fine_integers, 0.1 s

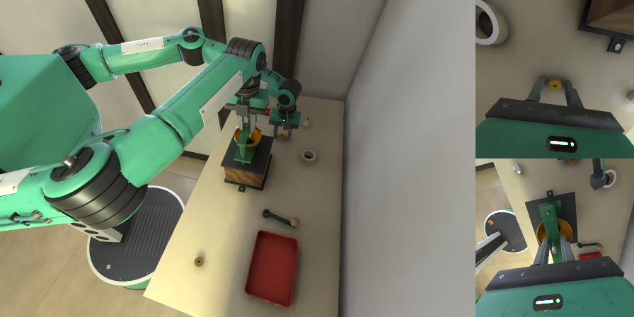R 657 77 1023, 0 0 -100, 97 -23 0, 23. L 786 232 815, -1 -1 -100, -97 24 1, 42. Base. Camera 688 -379 1474, -9 60 -80, 100 7 -6
65671,7718,102314,-24661,-19449,16,2323,78609,23171,81522,19333,-24640,0,4205,0,0,0

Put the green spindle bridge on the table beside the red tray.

65609,7745,106618,-24675,-19459,4,0,78567,23166,81582,19334,-24642,-10,4205,3,-5,-1
